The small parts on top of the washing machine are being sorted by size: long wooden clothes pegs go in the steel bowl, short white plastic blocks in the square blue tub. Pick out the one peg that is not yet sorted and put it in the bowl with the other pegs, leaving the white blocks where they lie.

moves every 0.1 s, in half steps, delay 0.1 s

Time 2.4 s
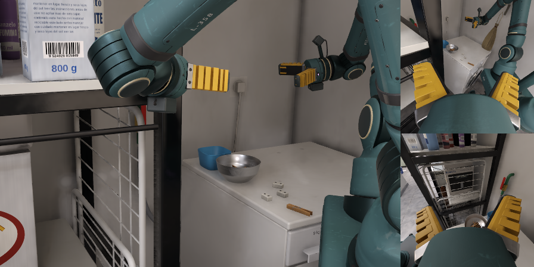C514 R562537584403515482480487597087e608472531 L497523442542522588591494458087e543467372

hold
L505502505498500500500
L517504511494498499500
L537510526486496496500
L557518539477496494500
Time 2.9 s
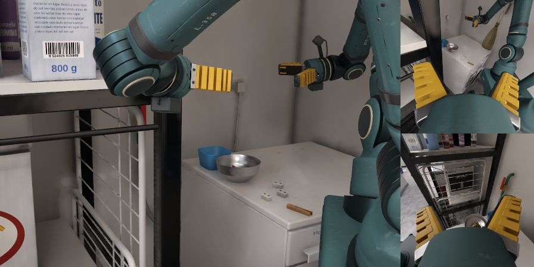C514 R562537584403516482480487597087e608472531 L499524444541525588591492460087e544467372

L571526551471494494500
L578532562467492493500
L575538566466490495500
L572544570468490497500
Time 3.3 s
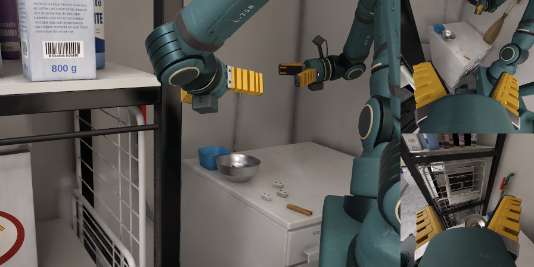C514 R562537584403515482480487597087e608472531 L514530455539541583592479467087e551464372

L566550571470490499500
L558556573472488500500
L551562575473486502500
L545564576475486504500
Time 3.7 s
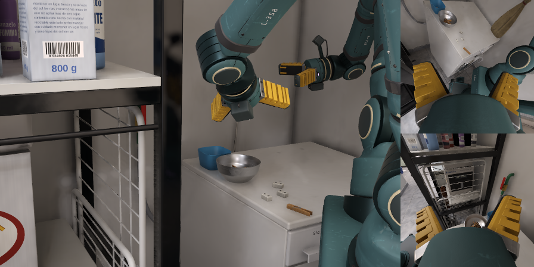C514 R562537584403515482480487597087e608472531 L527541470533557575594473480087e551463376

L541566575477484505500
L539570577479482507493
L535574576483482507500
L531576576484480510486
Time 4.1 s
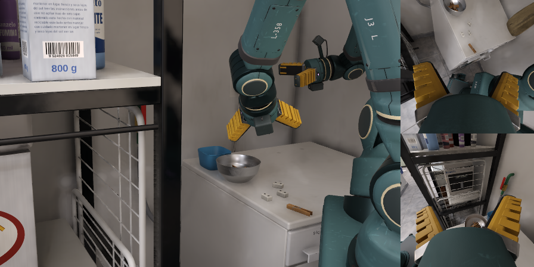C514 R562537584403516482480487597087e608472531 L536555486522570568597474494087e543464390

L529580575484478510500
L528580571485476508484e406566589
L530580569485474508500e407580595
L530578569487472508492
